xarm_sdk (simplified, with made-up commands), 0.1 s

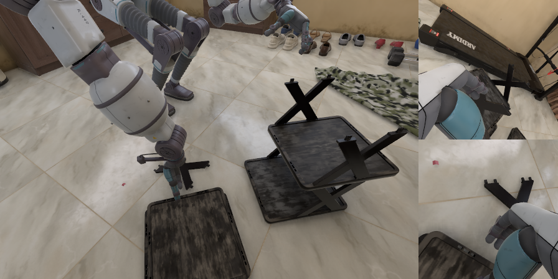R 511 -542 72, 34 -34 -88, -64 60 -48, 65, tips 21 16 153, 29 102 155, 6 100 155. L 672 6 482, -5 -92 -40, -97 -5 24, 119, tips 21 13 152, 30 -130 154, 6 -130 154. Camera 863 -818 738, -41 60 -69, 85 53 -4
right.set_servo_cartesian([510.8, -541.7, 71.6, -151.1, -0.5, -133.8])
right.set_gripper_position(462)
right.move_thumb(21.0, 16.1, 153.2)
right.move_index(29.3, 102.1, 154.8)
right.move_middle(5.9, 100.3, 154.6)
left.set_servo_cartesian([672.1, 6.3, 481.8, 149.2, -62.3, -59.3])
left.set_gripper_position(850)
left.move_thumb(21.4, 13.5, 151.9)
left.move_index(29.9, -129.6, 153.6)
left.move_middle(5.8, -130.1, 154.5)

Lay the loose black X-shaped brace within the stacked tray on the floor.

right.set_servo_cartesian([497.8, -523.2, 107.2, -147.6, -0.5, -133.8])
right.set_gripper_position(454)
right.move_thumb(21.0, 16.3, 153.2)
right.move_index(29.4, 100.2, 154.2)
right.move_middle(5.9, 100.6, 154.8)
left.set_servo_cartesian([672.2, 6.6, 481.5, 149.2, -62.3, -59.3])
